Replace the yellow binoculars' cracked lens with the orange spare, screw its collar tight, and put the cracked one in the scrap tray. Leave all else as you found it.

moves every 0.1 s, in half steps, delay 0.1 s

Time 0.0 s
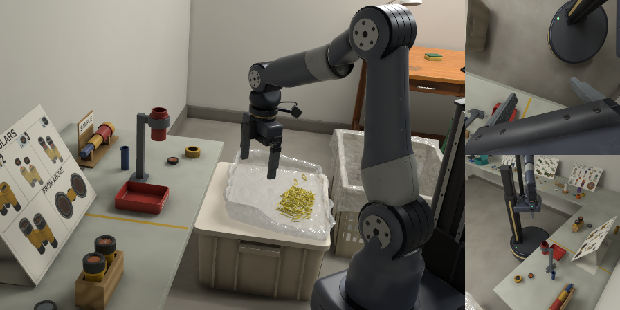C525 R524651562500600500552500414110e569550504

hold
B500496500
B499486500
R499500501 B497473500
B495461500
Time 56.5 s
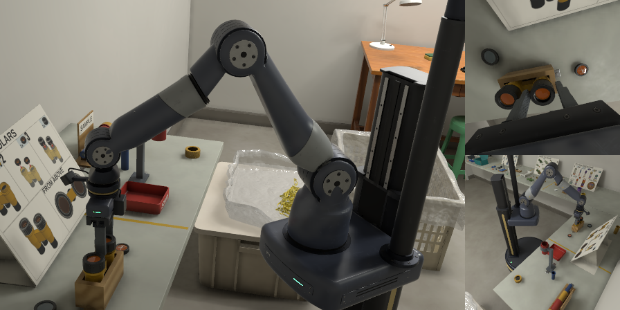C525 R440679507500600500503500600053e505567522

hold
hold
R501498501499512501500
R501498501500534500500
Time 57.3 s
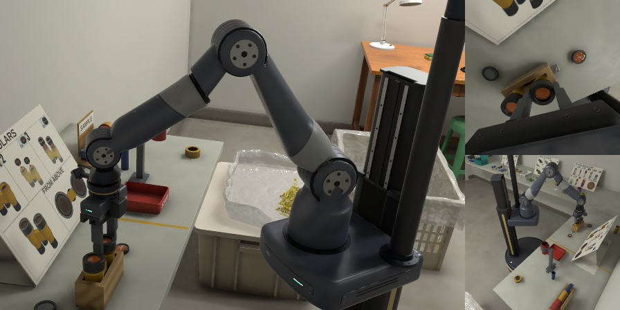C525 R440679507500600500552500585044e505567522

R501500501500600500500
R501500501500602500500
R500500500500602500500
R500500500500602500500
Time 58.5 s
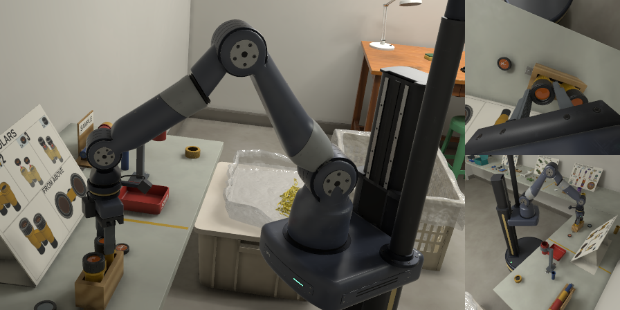C525 R440679507500600500530500405044e505567522

R500500500500604500500
R500500500500602500500
R501500501500602500500
R501500501500602500500
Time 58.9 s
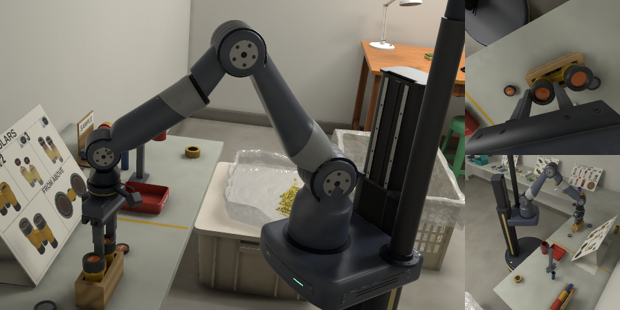C525 R440679507501600500455501411044e505567522

R501500501500602500500
R501500501500602500500
R501500501500602500500
R501500501500602500500
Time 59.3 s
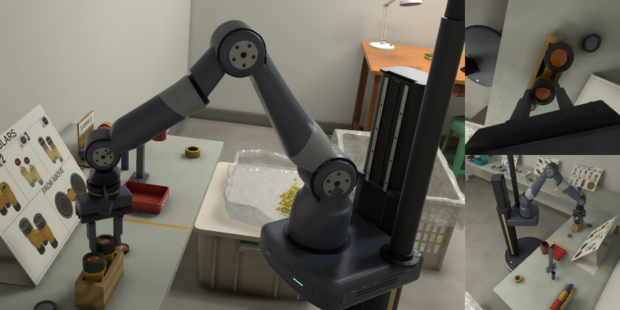C525 R440679507501600500406501467044e504567522

R501500501500604500500
R501500501500604500500
R501500501500602500500
R501500501500600500500
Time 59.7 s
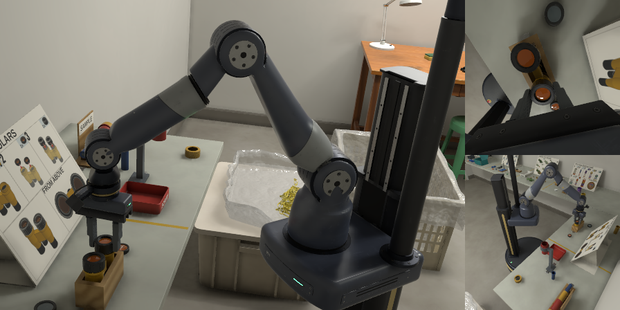C525 R440679507500600500409500542044e504567522

R501500501500590500500
R501500501500574500500
R501500501500548500500
hold
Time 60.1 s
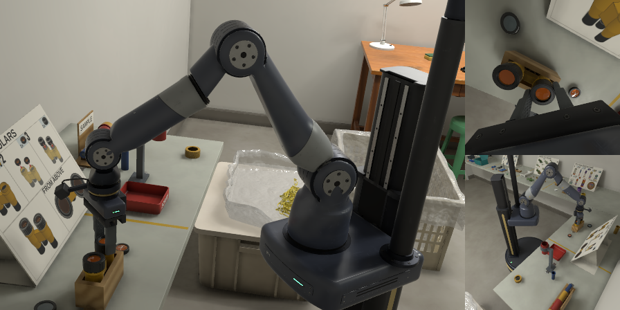C525 R440679507500600500449500586044e504567522

R501500501500504500500
hold
hold
R501500501500500500510
R501500501500500500509
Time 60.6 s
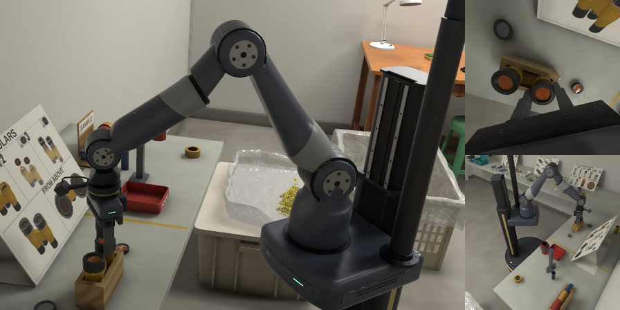C525 R440679507500600500453500588044e504567522

hold
hold
R500498500500488500500
R500498500500466500500
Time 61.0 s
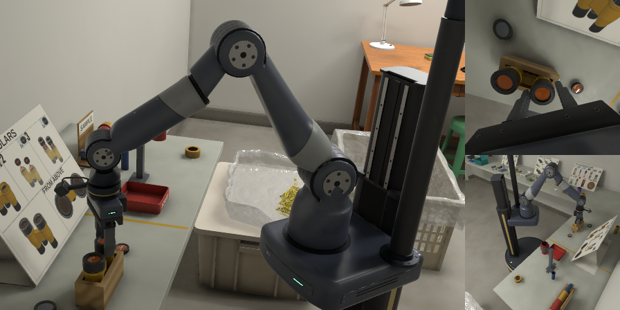C525 R440679507500600500453500588053e504567522

R501498501500444500500
R501498501499426501500
R501498501499416501500
R501498501500412500500
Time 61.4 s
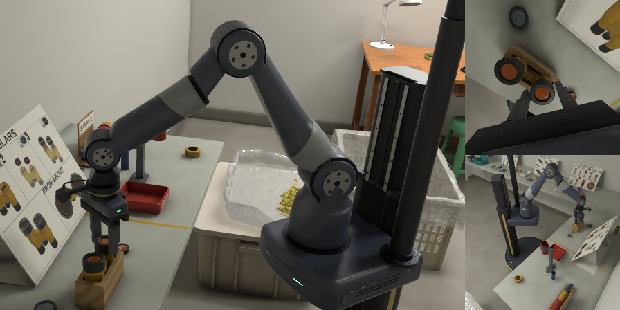C525 R440679507500600499418500558053e504567522

R501498501501412501500
R501500501500410500500
R503500500500410500500
R501500501500412500500
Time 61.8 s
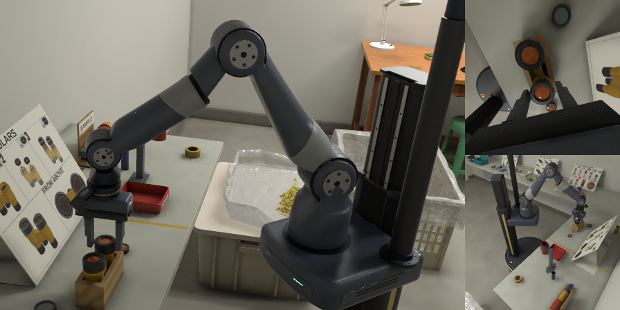C525 R440679507501600500400501495053e504567522

R501498501500412500500
R501498501500410500500
R500498500499418501500
R500498500499434501500
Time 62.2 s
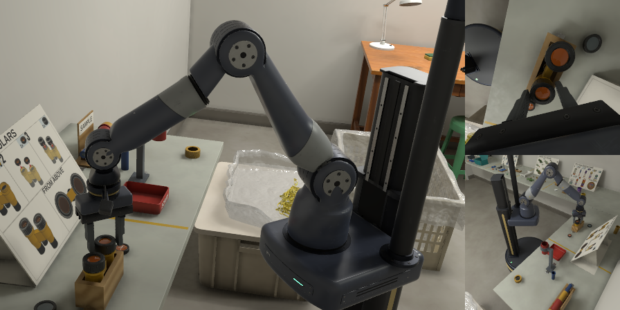C525 R440679507500600500424500435053e504567522

R501500501500456500500
R503500500500480500500
hold
R501498501500500500500
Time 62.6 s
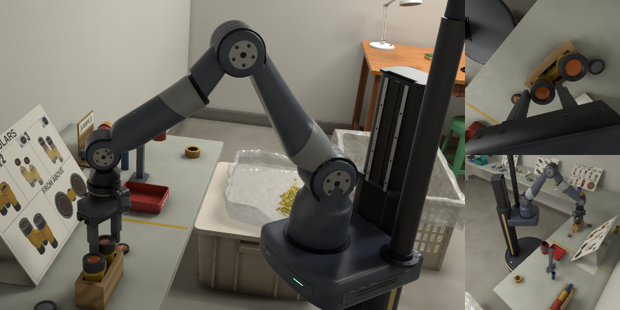C525 R440679507500600500444500417053e504567522

hold
R501498501500500500482
hold
hold
hold
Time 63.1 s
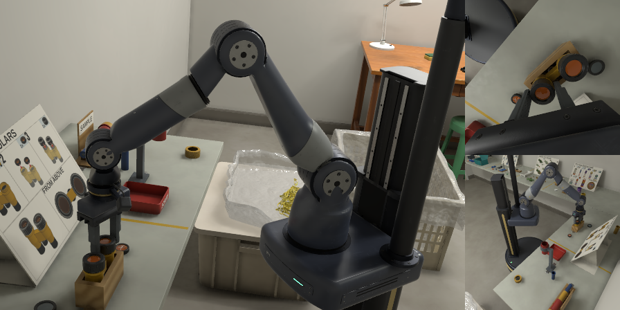C525 R440679507500600500444500417044e505567522

hold
hold
R501500501500512500500
R501500501500534500500
R501500501500554500500
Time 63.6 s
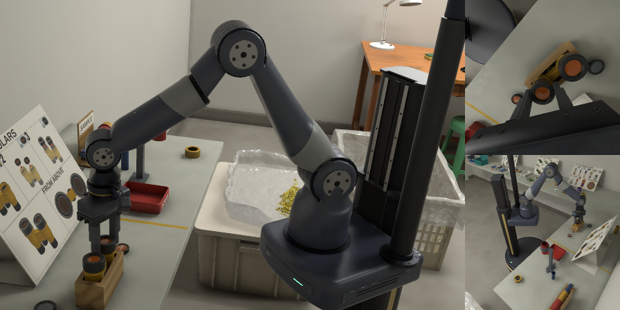C525 R440679507500600500439500421044e505567522

R501500501500564500500
R501500501500570500500
R501500501500572500500
R501500501500568500500
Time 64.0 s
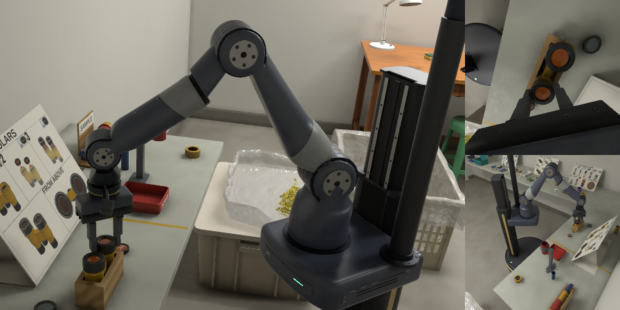C525 R440679507500600500409500459044e505567522

R501500501500560500500
R501500501500550500500
R501500501500536500500
R501500501500528500500
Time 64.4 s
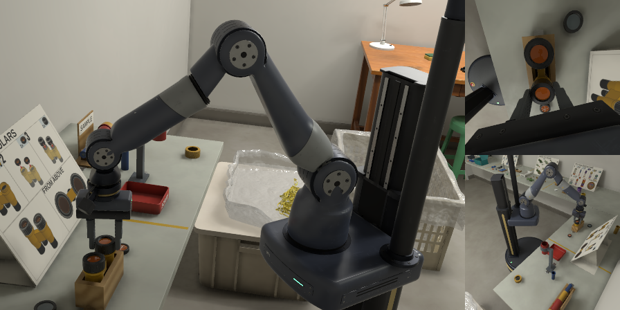C525 R440679507500600500400500500044e505567522

R501500501500526500500
R501500501500526500500
R501500501500526500500
R501500501500528500500
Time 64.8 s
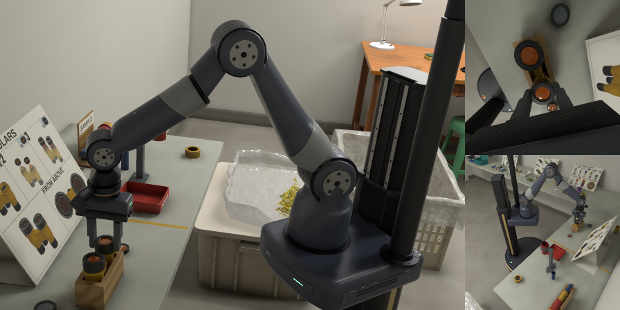C525 R440679507500600500402500519044e505567522

R500500503500528500500
R499500501500528500500
R499500501500530500500
R501500501500494500500
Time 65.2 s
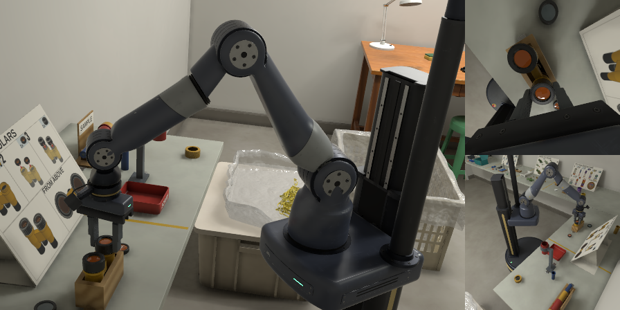C525 R441679507500600500407500537044e504567522

hold
hold
hold
hold
R503498500500498500511
